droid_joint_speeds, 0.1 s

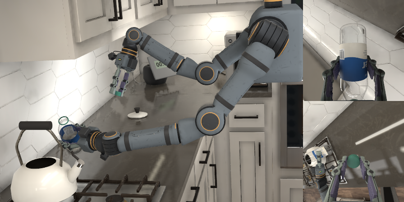R joints 48 -10 77 10 -104 -141, 663 -75 254, 31 32 -90, -41 -81 -42, 34. L joints 32 10 51 104 -34 -66, 771 201 160, 89 -46 -4, 37 75 -54, 61. Torso joints 873. Camera 90 1671 678, 23 -94 -25, -97 -22 -8

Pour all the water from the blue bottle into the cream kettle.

[0.00, 0.00, 0.00, 0.00, 0.00, 0.00, 0.81, 0.01, 0.15, 0.35, -1.57, 0.22, 2.67, 0.52, 0.000]
